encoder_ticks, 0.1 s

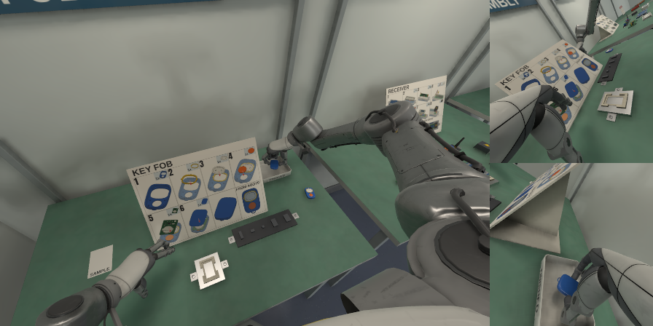R joints 62 56 -110 52 -5 40 75, 687 -387 842, 0 0 -100, 49 87 0, 19, tips 16 27 122, 17 76 124, 7 48 69, -11 45 62. L joints 26 64 -87 134 -22 -45 76, 391 133 891, 17 -15 -97, -75 62 -23, 104, tips 9 10 133, 26 -113 135, 6 -113 135, -10 -43 72. Torso joints 823. Base. Camera 131 -30 1523, 65 -25 -72, -36 -93 0
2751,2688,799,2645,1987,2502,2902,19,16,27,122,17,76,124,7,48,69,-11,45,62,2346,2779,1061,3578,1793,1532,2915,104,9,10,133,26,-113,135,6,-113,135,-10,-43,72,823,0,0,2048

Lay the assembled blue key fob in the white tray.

2732,2666,805,2612,1997,2507,2887,4,16,31,121,18,72,122,7,48,69,-11,44,63,2299,2866,1087,3598,1731,1654,2921,104,9,10,133,26,-112,135,7,-113,135,-10,-43,71,823,0,0,2048
